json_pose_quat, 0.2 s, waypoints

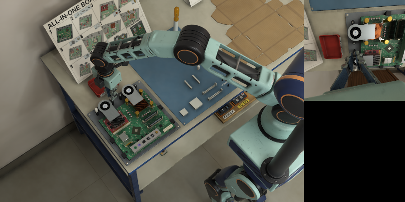R 555 350 88, 0 -1 -100, -98 -21 0, 11. Base. Camera -184 678 1521, 38 -27 -88, -61 -80 -2
{"arm": {"position": [0.555, 0.350, 0.088], "rotation": [0.003, 0.778, -0.628, 0.002], "gripper": 0.011}, "base": [0.000, 0.000, 0.000]}

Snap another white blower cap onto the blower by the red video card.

{"arm": {"position": [0.555, 0.349, 0.086], "rotation": [0.004, 0.778, -0.628, 0.001], "gripper": 0.000}}
